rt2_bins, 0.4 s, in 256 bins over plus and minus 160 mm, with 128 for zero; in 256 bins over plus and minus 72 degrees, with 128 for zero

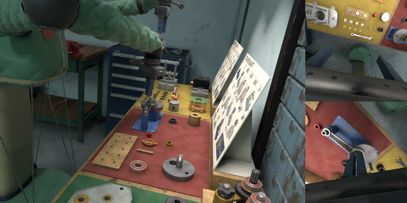R 662 -113 131, 0 0 -100, -80 60 0, 4. L 635 226 362, 0 0 -100, 0 -100 0, 110. Base. Camera 847 -1135 475, -15 93 -35, 97 20 11

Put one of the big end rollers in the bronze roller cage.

0 129 128 109 128 128 128 255 128 128 128 128 128 128 0 128 128 128
